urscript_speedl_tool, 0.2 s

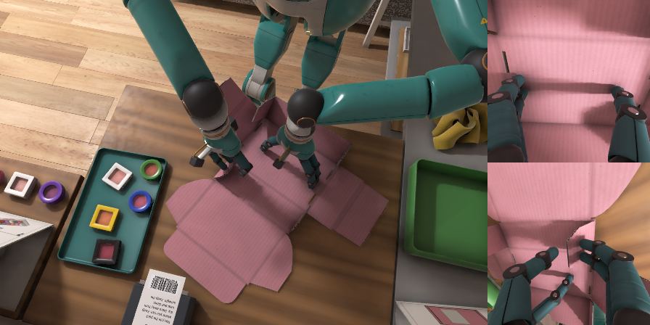R -30 761 314, 20 97 -15, -76 25 60, 31, tips 0 -24 145, 12 24 147, -12 24 147. L 103 800 336, -3 100 -6, -79 1 62, 126, tips 0 75 145, 12 -74 146, -12 -73 147. Base. Camera 817, -1 92 39, 100 1 0

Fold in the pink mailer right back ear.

speedl(in_tool([-0.001, -0.082, 0.115, 0.00, 0.00, 0.00]), a=5) # right
rq_move(193) # right
set_thumb([0.000, 0.000, 0.000]) # right
set_index([0.000, 0.000, 0.000]) # right
set_middle([0.000, 0.000, 0.000]) # right
speedl(in_tool([0.000, 0.000, 0.000, 0.00, 0.00, 0.00]), a=5) # left
rq_move(18) # left
set_thumb([0.000, 0.000, 0.000]) # left
set_index([0.000, 0.000, 0.000]) # left
set_middle([0.000, 0.000, 0.000]) # left
set_base([0.000, 0.000, 0.00])
